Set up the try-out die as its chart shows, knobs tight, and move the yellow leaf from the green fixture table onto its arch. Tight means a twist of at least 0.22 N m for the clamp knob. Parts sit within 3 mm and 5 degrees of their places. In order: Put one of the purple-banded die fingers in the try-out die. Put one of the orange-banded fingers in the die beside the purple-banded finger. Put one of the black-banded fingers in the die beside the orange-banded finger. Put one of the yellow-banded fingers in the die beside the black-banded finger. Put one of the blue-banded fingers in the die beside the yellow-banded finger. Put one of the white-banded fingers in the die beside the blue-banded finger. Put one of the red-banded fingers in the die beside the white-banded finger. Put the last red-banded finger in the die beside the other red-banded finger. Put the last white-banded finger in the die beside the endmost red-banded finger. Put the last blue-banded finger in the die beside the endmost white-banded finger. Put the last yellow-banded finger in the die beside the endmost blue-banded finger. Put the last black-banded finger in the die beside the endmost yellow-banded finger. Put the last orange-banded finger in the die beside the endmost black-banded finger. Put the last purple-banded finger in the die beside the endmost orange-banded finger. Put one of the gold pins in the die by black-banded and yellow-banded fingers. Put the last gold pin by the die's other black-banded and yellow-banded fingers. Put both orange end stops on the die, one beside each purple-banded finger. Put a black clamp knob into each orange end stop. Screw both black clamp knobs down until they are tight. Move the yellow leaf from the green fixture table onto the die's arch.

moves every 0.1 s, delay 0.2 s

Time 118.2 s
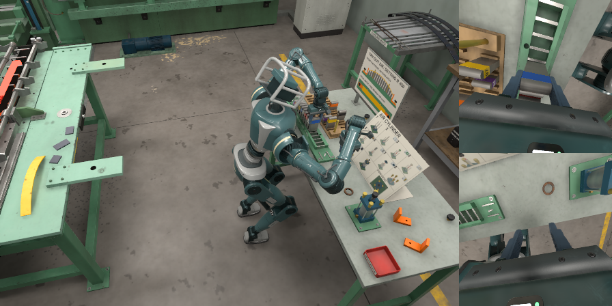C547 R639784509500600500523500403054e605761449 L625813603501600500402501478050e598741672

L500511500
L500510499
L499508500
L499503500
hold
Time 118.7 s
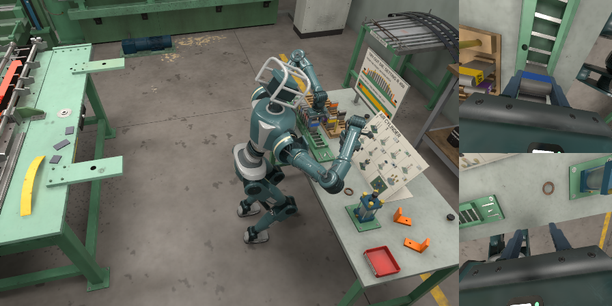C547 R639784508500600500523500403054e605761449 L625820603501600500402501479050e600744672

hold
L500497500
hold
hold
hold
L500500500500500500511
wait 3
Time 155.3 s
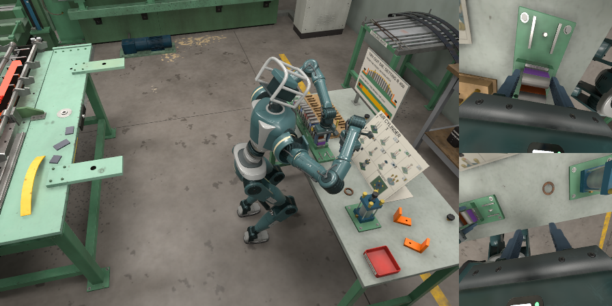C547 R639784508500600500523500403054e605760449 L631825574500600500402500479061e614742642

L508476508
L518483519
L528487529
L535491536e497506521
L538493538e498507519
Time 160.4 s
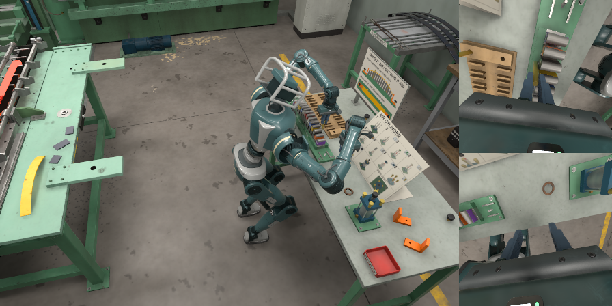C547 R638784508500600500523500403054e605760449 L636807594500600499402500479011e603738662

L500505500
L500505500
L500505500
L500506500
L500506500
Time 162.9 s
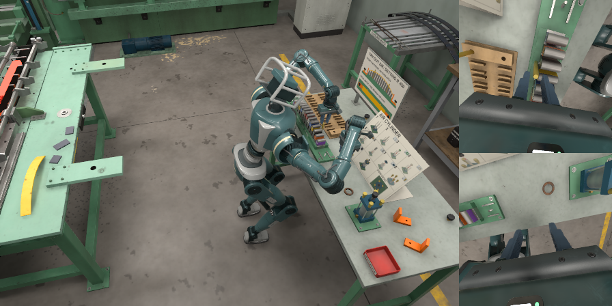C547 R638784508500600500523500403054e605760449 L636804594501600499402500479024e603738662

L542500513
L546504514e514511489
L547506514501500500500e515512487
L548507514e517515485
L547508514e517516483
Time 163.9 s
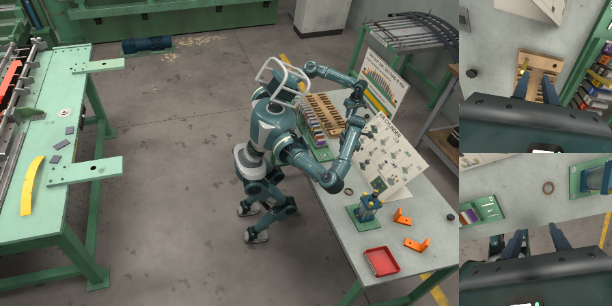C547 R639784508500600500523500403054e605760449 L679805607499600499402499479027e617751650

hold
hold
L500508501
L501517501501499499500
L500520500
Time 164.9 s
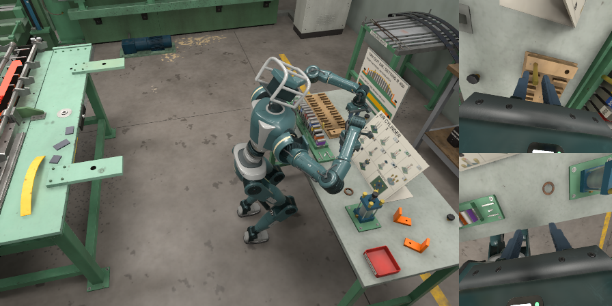C547 R639784508500600500523500403054e605760449 L684814608501600500402501478027e620757648

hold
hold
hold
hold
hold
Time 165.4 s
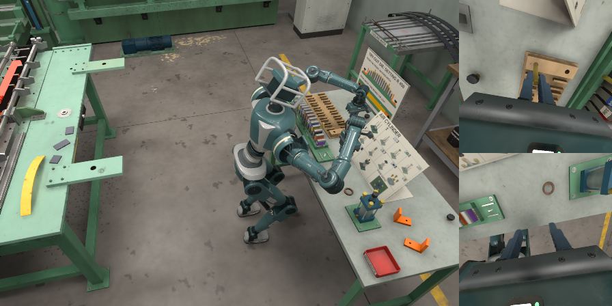C547 R638784508500600500523500403054e605760449 L684814608501600500402501478011e620757648

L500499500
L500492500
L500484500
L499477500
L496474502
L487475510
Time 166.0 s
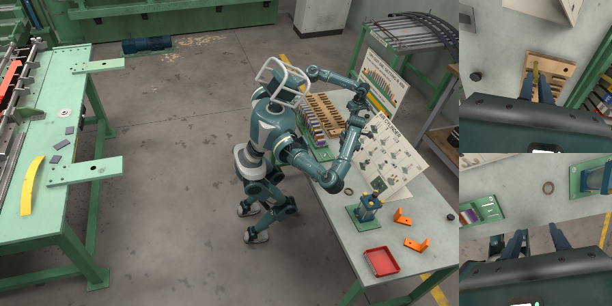C547 R639784508500600500523500403054e605760449 L684810609501600500402501478013e619756648

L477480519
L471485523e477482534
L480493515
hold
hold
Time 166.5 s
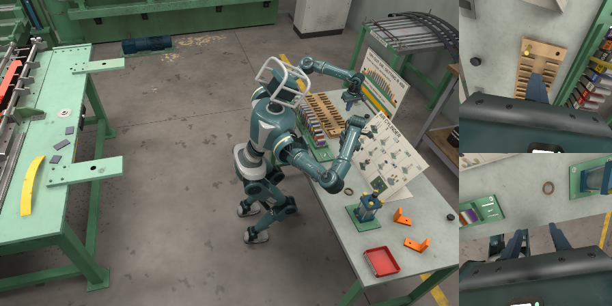C547 R638784509500600500523500403054e605760449 L674799616501600500402501478000e612748657

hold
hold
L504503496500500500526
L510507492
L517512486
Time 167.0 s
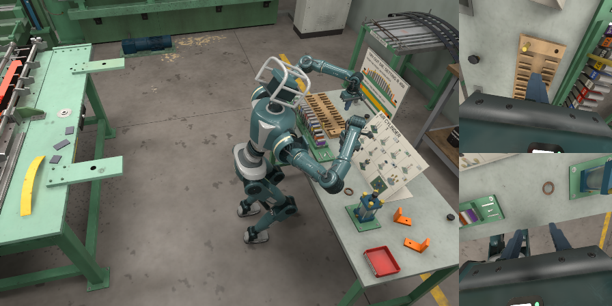C547 R638784508500600500523500403054e605760449 L673799616501600500402501478000e611747659

L522516482
L519514484
L513509490500500500500
L506504496
L502501499
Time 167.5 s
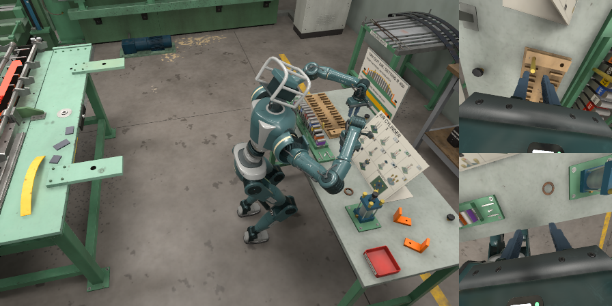C547 R639784508500600500523500403054e605760449 L682806609500600500402500478026e617752649

hold
hold
L500508500499500500500
L501516500
L501519500
L501517500
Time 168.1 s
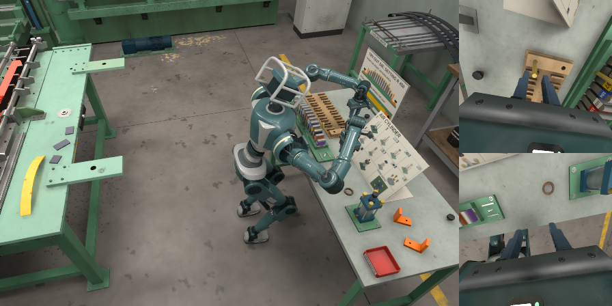C547 R638784508500600500523500403054e605760449 L683808608500600499402500478026e619754648

L500511500
hold
hold
L500499500500501500474
hold
hold
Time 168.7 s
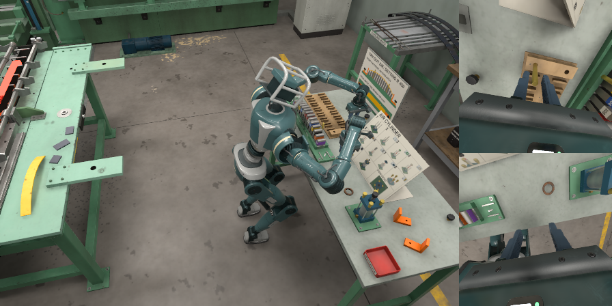C547 R638784508500600500523500403054e605760449 L684814608500600499402500478026e620757649

hold
hold
hold
hold
hold
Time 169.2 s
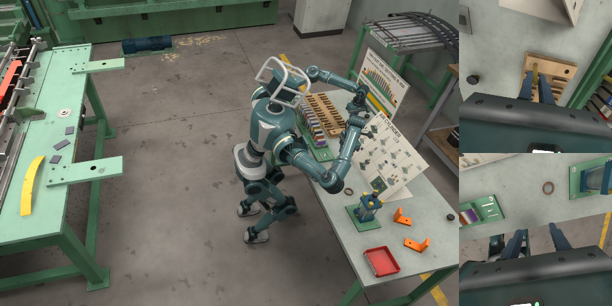C547 R638784508500600500523500403054e605760449 L684814608500600499402500479012e620757649

L500499500
L500492500
L500484500
L499476500
L497473502
L488475510
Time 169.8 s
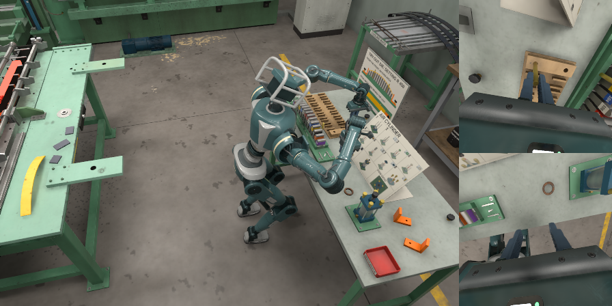C547 R639784508500600500523500403054e605760449 L684811608500600499402500479011e619756648

L476481519
L466484527499499500500e474481539
L460486531
L456488533
L455490534
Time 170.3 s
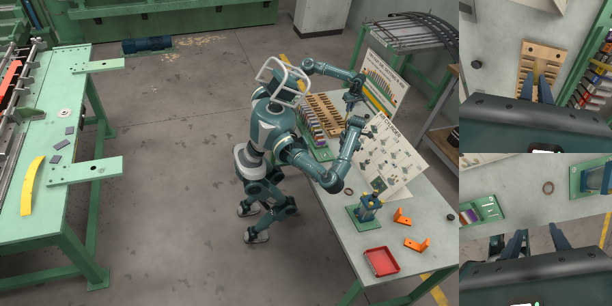C547 R639784508500600500523500403054e605760449 L674799616501600499402501479011e611748658

L456491534
L456491534
L456491534e458501534
L456492534e457504531
L455493534e456509529
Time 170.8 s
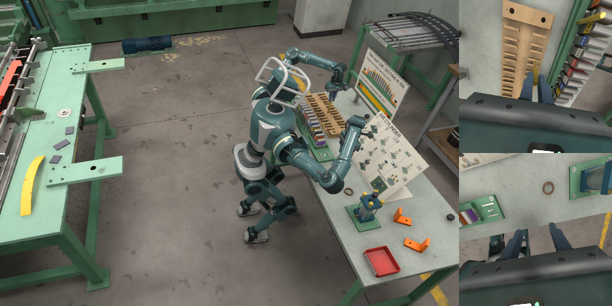C547 R639784508500600500523500403054e605760449 L651793634501600499402501479011e591744681

L457496534
L464501528
L473508520
L485517511
L495524505
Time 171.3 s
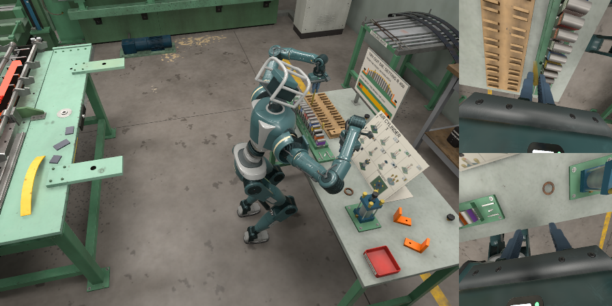C547 R638784508500600500523500403054e605760449 L628791652501600499402501478011e568750697

L500524501
L500519500
L500510500
hold
hold
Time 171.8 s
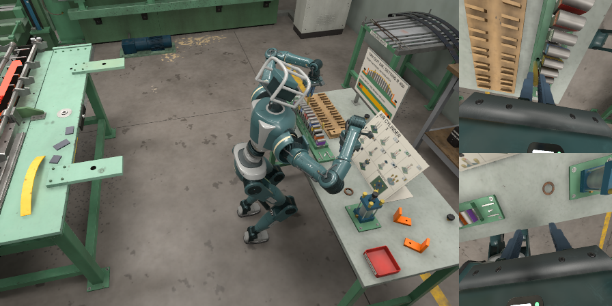C547 R639784508500600500523500403054e605760449 L624802655501600500402500478011e564757700

hold
L499500499
L498502498
L498503497
L497503496
L497503496e499497499
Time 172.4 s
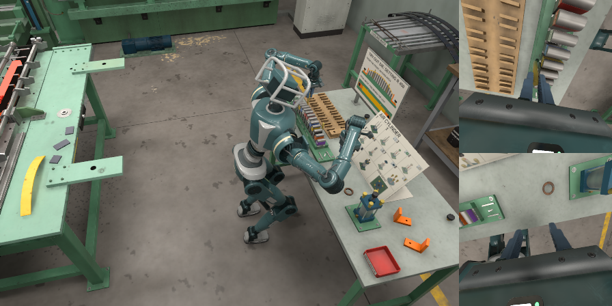C547 R638784508500600500523500403054e605760449 L624803654501600499402501478011e564757700

L499504498
L500505499
L500506500
L500506500
L500505500
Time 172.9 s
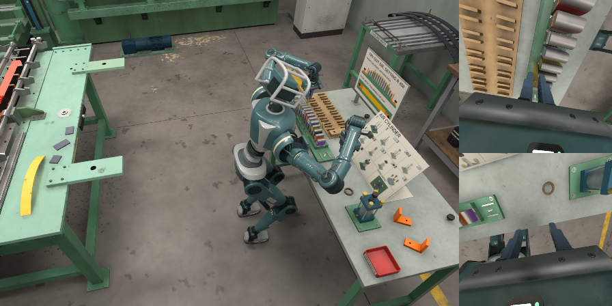C547 R639784508500600500523500403054e605760449 L623806653501600499402501478011e564757700

L500505500
L499505500
L499505500
L500506500
L500506500
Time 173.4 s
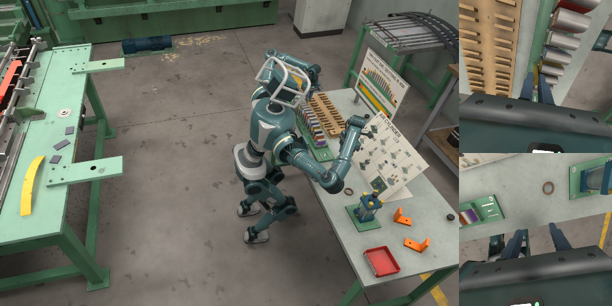C547 R639784508500600500523500403054e605760449 L623809653501600499402501478011e564758701

L500505500
L500504500
hold
hold
L500502500500501500513
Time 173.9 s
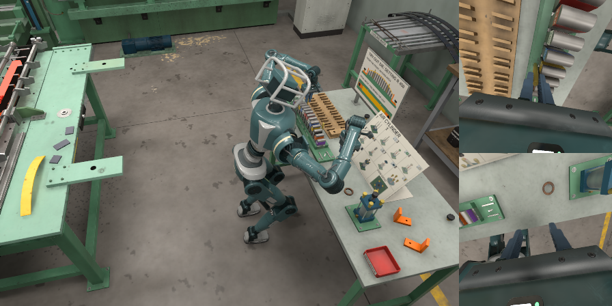C547 R638784508500600500523500403054e605760449 L623811653501600499402501478011e564759701

hold
L500500500500500500500
hold
R500500500500509500500 L500498500
R500500500500530500500 L500495500
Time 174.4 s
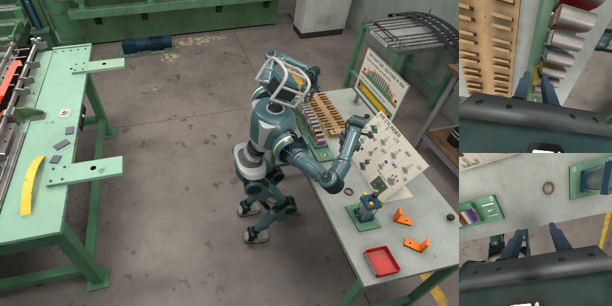C547 R638784508500600500523500403054e605760449 L623812653501600499402500479024e564760701

R500500500500547500500 L501491500
R500500500500553500500 L501489500
R500500500500555500500 L500487499500499500500
R500500500499555500500 L501486499
R500500500499555500500 L502485498500498500500
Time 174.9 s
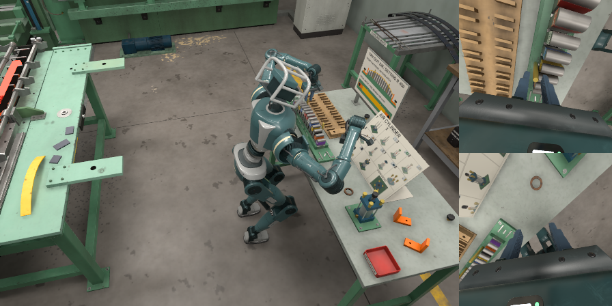C547 R638784508500600500455500411054e604760449 L623807653501600499402501479024e564759701

R500500500500555500500 L505486495500496501500
R502500501500549499500 L508487491500494500500e509486492
R506500504500533500500 L511489487500492500500
R510499508500521500500 L513491485500491500530
R513499510500517500500 L515493483500491500500
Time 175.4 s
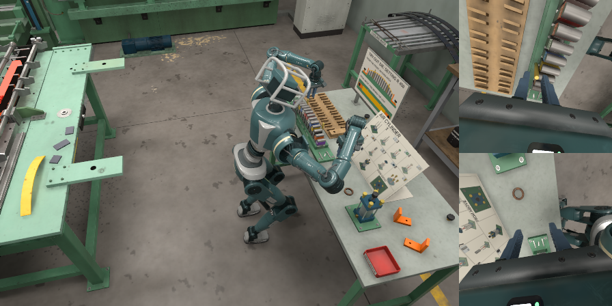C547 R639784509500600500401500486054e604760449 L626800650501600500404500471024e567754698

R515499510500518500500 L516493481500490500500
R515499510500519500500 L517493480500489500500
R514499510500519500500 L518494480500489500500
R514499511499518499500 L518495480500489500500e519486482
R515499511500518499500 L518496480500489500500e518487481
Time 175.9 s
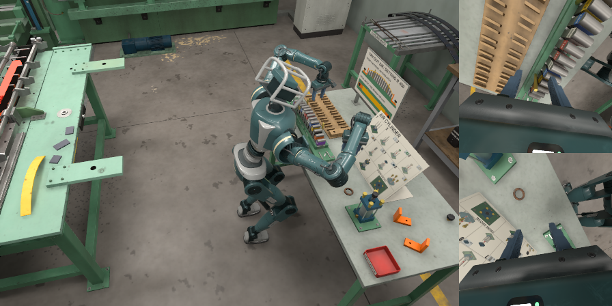C547 R646783514500600500402500521054e608754454 L634796640500600500411500454054e577747691

R515499510500519500500 L518496479500489499500e518489481
R515499510500519500500 L518496479500490499500e518491481
R514499510500519499500 L518496480500490500500
R514499511500519499500 L518496480500489500500
R515499511500519500500 L518495479500489500500
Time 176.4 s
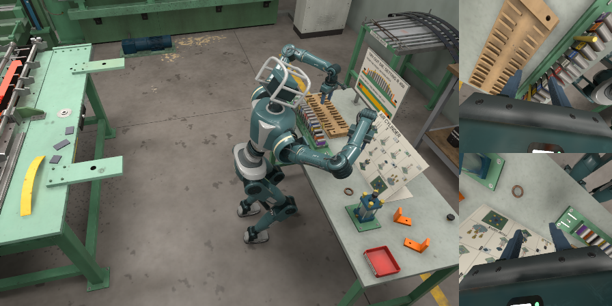C547 R654782520500600500416500554054e613747460 L644793629500600500422500437054e587740681

R515499510500519500500e506488514 L518495479500489499500
R514499510500519500500e505488514 L518496479500489499500
R514498510500518499500e506490513 L518496480500490500500
R515499511500518499500e507491514 L518496480500490500500
R515499511500519500500 L518496479500489500500
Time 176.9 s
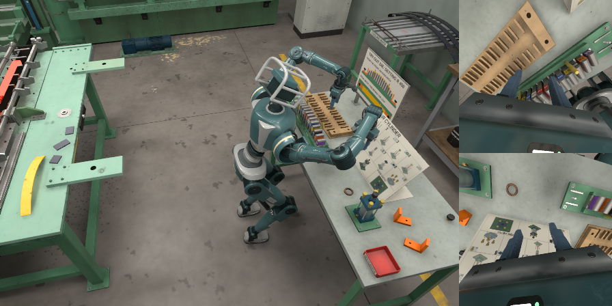C547 R662782526500600500441500580054e617742467 L654791617500600500437500422054e597737669

R514499510500519500500 L518496479500489500500
R514499510500519499500 L518496479500489499500
R515499510500519499500 L518496479500489499500
R515499511500518500500 L518496480500489500500
R515499511500519500500 L518496480500490500500
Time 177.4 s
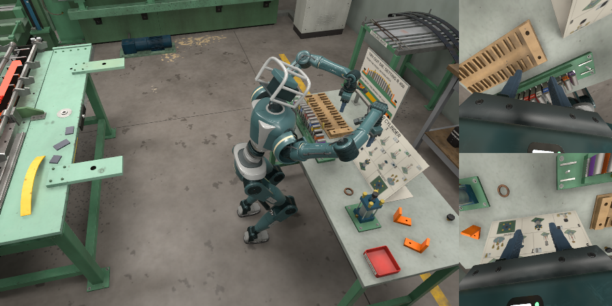C547 R670781531500600500473500596054e621737475 L663789606500600500455500411054e605736655

R514499510500519500500 L518496480500490499500
R514499510500518499500e510500513 L517496480500490499500
R514499511500518499500e511501514 L515496482500490500500
R515499510500519500500 L513497485500492500500
R514499510500518500500 L510498489500494500500
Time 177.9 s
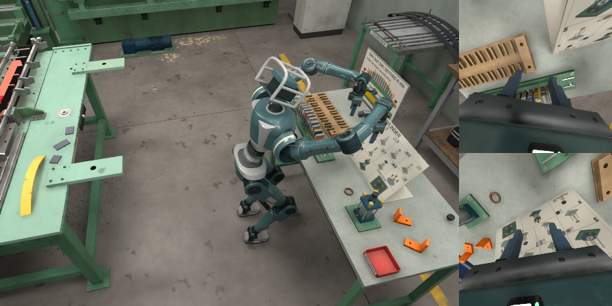C547 R678781537500600500508500600054e625735483 L673786595500600500473500404054e612739640

R512499509500516500500 L508498491500496499500
R509499507500512499500 L506499493500497499500
R505500504500507499500
R501500501500502500500 L500500500500499500500
hold
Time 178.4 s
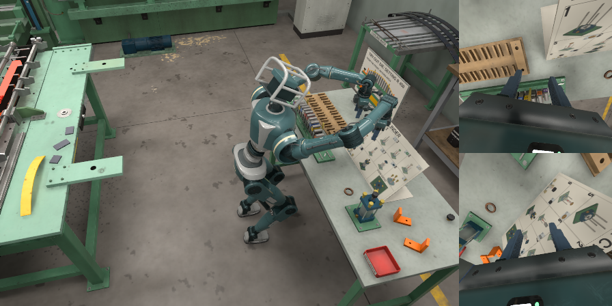C547 R684780542500600500536500593054e629735491 L677786589500600500482500402054e615742630

hold
hold
B500498499
B500495499
B501492498
L501500499 B501489498
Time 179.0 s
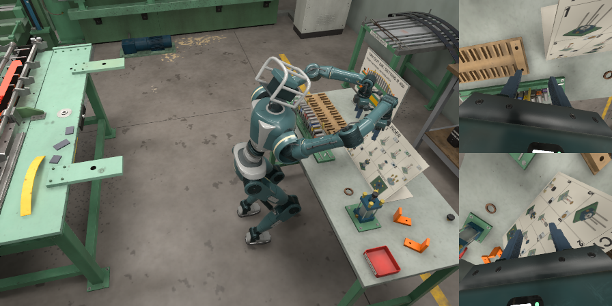C547 R685780542500600500537500593054e630734491 L677786589500600500483500402054e615742630

B501486497
B501483497
B502481496
B502479495
L500500500 B502476495
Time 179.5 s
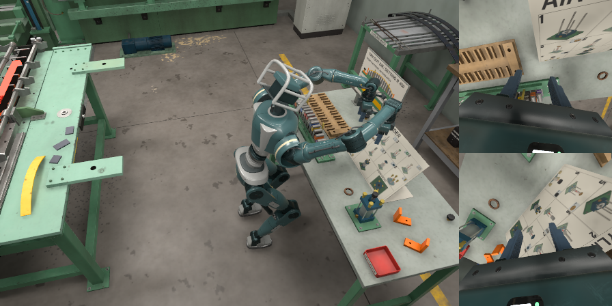C547 R686780533500600500537500593054e631734484 L680785580500600500482500402054e618742623

B502474494
B502471494
B502469493
B502468493
B502467493
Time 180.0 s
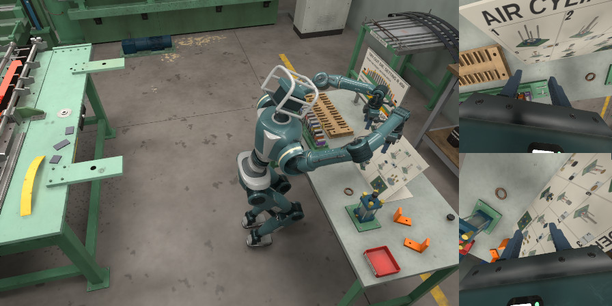C547 R690780517500600500539500592054e633734470 L684785564500600500479500402054e623742608

B503465493
B503463492
B503462491
B503462491
B503461492
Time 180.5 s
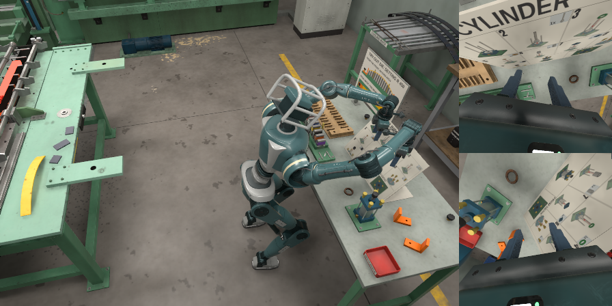C547 R694780494500600500542500591054e636734449 L690786542500600500477500403054e629742588

B503460492
B503460492
B503461491
B502461491
B502462492
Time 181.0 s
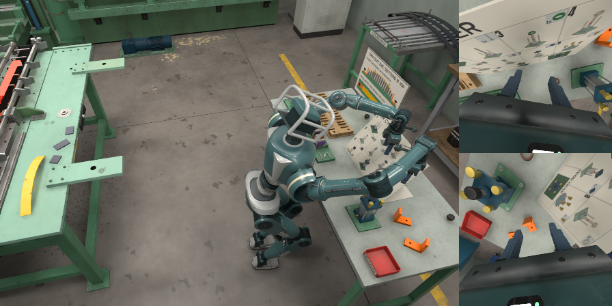C547 R697780469500600500545500589054e638734426 L695785517500600500473500404054e636742565

B503462492
B503463492
B503464492
B503465492
B502466493
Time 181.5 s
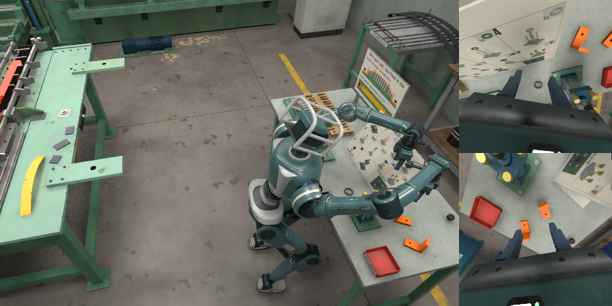C547 R700780444500600500548500588054e639734403 L699786492500600500470500404054e642742542

B502468493
B502470494
B502473494
B502475494
B502477495
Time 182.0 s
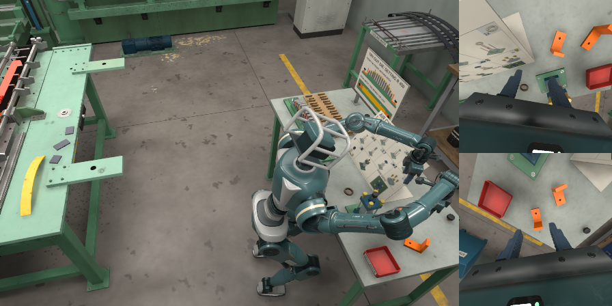C547 R702780423500600500550500587054e640734383 L702785471500600500468500405054e646742522

B502479496
B501481496
B501484496
B501487497
B501490498
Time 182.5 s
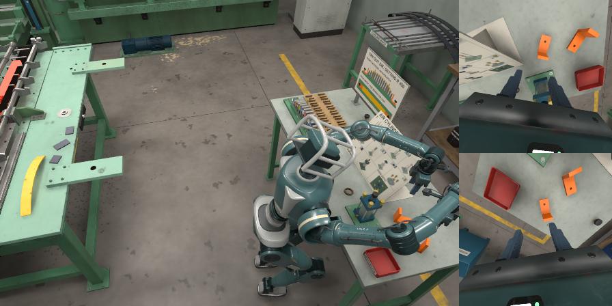C547 R702780410500600500552500586054e640734370 L704786457500600500466500406054e649742509

B501493499
hold
hold
hold
R504506502 L499507499
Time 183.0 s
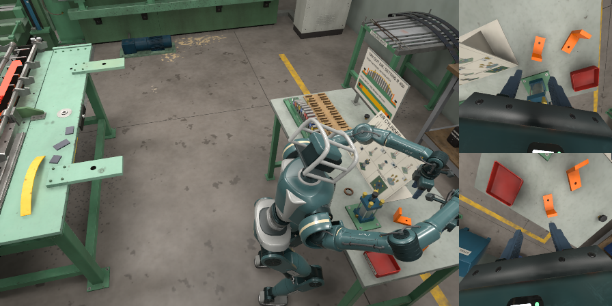C547 R703780405500600500552500585054e640734365 L704786453500600500466500406054e650742504

R510514503 L499515498
R519526507e517514507 L500525498
R524537509e523522508 L500533498
R524546509 L499540498500501500500
R520548507500501500500 L499542499
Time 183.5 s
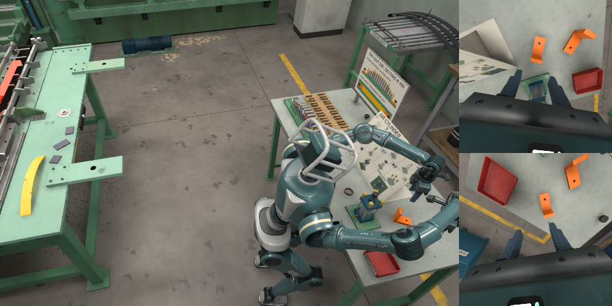C547 R708788407500600500552500585054e644737367 L704793452500600500466500406054e651743505

R514549505 L499540499
R510548504 L499536499
R505536502 L500527500
R502522501 L500519500
R500510500 L500509500
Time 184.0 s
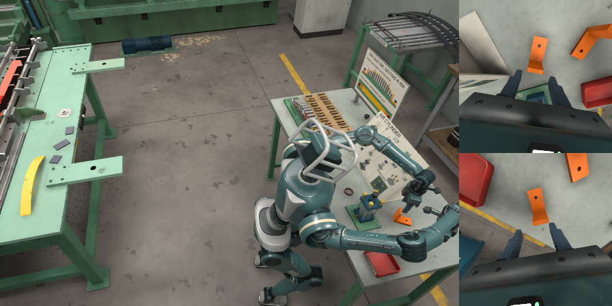C547 R717814411499600500553500585054e654750370 L703815451500600500465500406054e655750508

hold
R500500500
hold
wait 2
R502503504500499499500 L500507500
R504509508500498499500 L500515500499499499500
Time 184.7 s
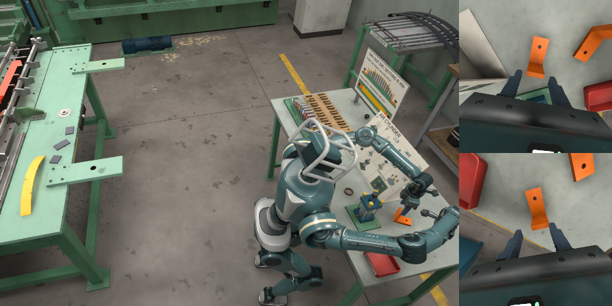C547 R717818411500600500553500585054e655752370 L703818452500600500465500406054e656752509

R503517507501498499500 L500521500
R502523503 L500522500
R500524500 L500520499
R500519500 L500517499
R500511500 L500509500
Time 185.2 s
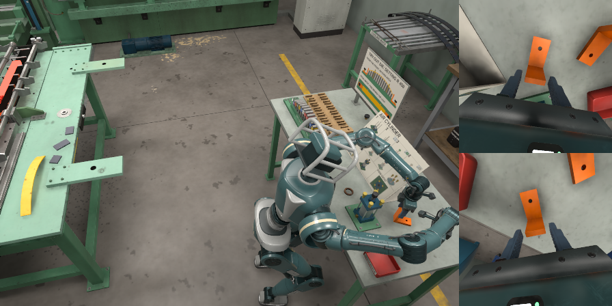C547 R719825413501600501551498586054e657755371 L703826451501600499466499406054e657755509

hold
L500500500
R500499500500500500460 L500500500500500500460
R500500500500500500460 L500500500500500500460
R500500500500500500460 L500500500500500500460
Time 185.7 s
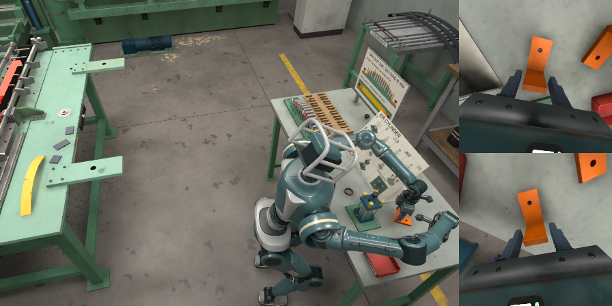C547 R719830413501600501551498586054e658758371 L703830451501600499466499406054e658757509

R500500500500500500460 L500500500500500500460
R500499500 L500499500
R500492500 L500493500
R499484500500498500500 L500484500500499500500e496489498
R497476502500491500500 L500469500500492499500
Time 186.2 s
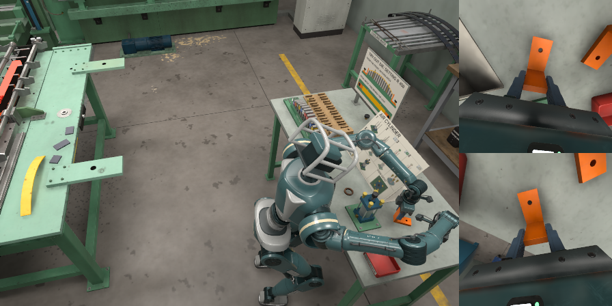C547 R719830413501600501551499586040e658757371 L703830451501600499466500406040e658757509

R493471502500484500500 L499458500500486499500
R489472503500482500500 L499455502500483499500
R486474503500481500500 L497457505500482499500
R483477504500481500500 L495462509499483500500
R482478505500481500500 L492466514499484500500
